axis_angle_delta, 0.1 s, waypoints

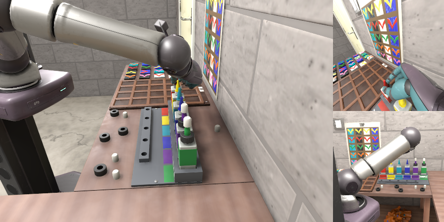R 585 143 114, -56 45 -69, 63 78 -1, 0, tips 17 37 125, 17 58 125, 7 45 63, -10 43 56, -22 42 51. Base. Camera 797 -510 370, -32 82 -47, 94 34 -4

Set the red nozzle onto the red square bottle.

position: 0.0 0.0 0.0; rotation: -0.60 0.05 0.80 0.4; thumb: 0.0 -0.2 0.0; index: 0.0 0.1 0.0; middle: 0.0 0.0 0.0; ring: 0.0 0.0 0.0; little: 0.1 -0.1 0.0
base: 0.0 0.0 0.0
